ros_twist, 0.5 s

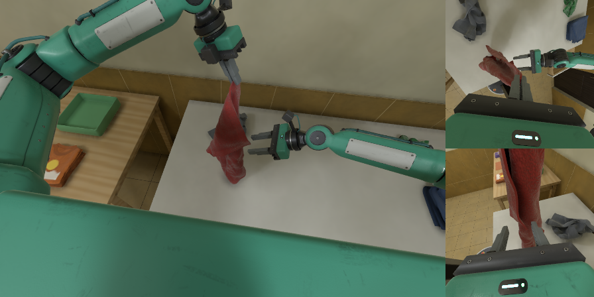R 511 -40 1130, 10 85 -52, 99 -11 1, 50. L 555 42 1357, -5 -43 -90, -42 -81 41, 3. Base. Head 9 57. Camera 126 9 1691, 53 8 -84, 15 -99 0

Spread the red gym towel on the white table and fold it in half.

right_twist: {linear: {x: 0.004, y: 0.046, z: -0.028}, angular: {x: 0.00, y: 0.00, z: 0.00}}
right_gripper: {position: 0.050}
left_twist: {linear: {x: 0.000, y: 0.001, z: 0.000}, angular: {x: 0.00, y: 0.00, z: 0.00}}
left_gripper: {position: 0.004}
cmd_vel: {linear: {x: 0.000, y: 0.000}, angular: {z: 0.000}}
head: {pan: 0.00, tilt: 0.00}
